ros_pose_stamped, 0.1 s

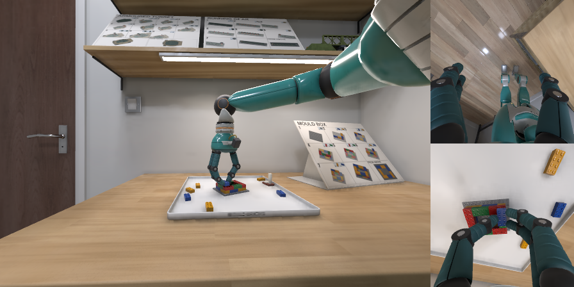R 457 -415 47, 0 1 -100, 34 94 1, 12, tips 0 -15 145, 12 14 147, -12 14 147. L 470 156 219, 0 0 -100, 0 -100 0, 126, tips 0 75 145, 12 -74 147, -12 -74 147. Base. Head -46 0. Camera 158 -65 162, 70 -72 0, -72 -70 0
right_pose: {position: {x: 0.4571, y: -0.4150, z: 0.0473}, orientation: {x: -0.175, y: -0.985, z: -0.006, w: 0.001}}
right_gripper: {position: 0.0118}
right_thumb: {thumb_x: 0.0000, thumb_y: -0.0152, thumb_z: 0.1452}
right_index: {index_x: 0.0115, index_y: 0.0138, index_z: 0.1465}
right_middle: {middle_x: -0.0115, middle_y: 0.0136, middle_z: 0.1466}
left_pose: {position: {x: 0.4700, y: 0.1556, z: 0.2191}, orientation: {x: 1.000, y: 0.000, z: 0.000, w: 0.000}}
left_gripper: {position: 0.1261}
left_thumb: {thumb_x: 0.0000, thumb_y: 0.0751, thumb_z: 0.1454}
left_index: {index_x: 0.0115, index_y: -0.0741, index_z: 0.1465}
left_middle: {middle_x: -0.0115, middle_y: -0.0741, middle_z: 0.1465}
base: {forward: 0.0000, left: 0.0000, turn_left: 0.000}
head: {pan: -0.800, tilt: -0.001}

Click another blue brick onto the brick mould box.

right_pose: {position: {x: 0.4565, y: -0.4133, z: 0.0467}, orientation: {x: -0.162, y: -0.987, z: -0.006, w: 0.001}}
right_gripper: {position: 0.0000}
right_thumb: {thumb_x: 0.0000, thumb_y: -0.0091, thumb_z: 0.1431}
right_index: {index_x: 0.0115, index_y: 0.0099, index_z: 0.1451}
right_middle: {middle_x: -0.0115, middle_y: 0.0098, middle_z: 0.1451}
left_pose: {position: {x: 0.4700, y: 0.1557, z: 0.2191}, orientation: {x: 1.000, y: 0.000, z: 0.000, w: 0.000}}
base: {forward: -0.0001, left: 0.0001, turn_left: 0.000}
head: {pan: -0.798, tilt: -0.001}
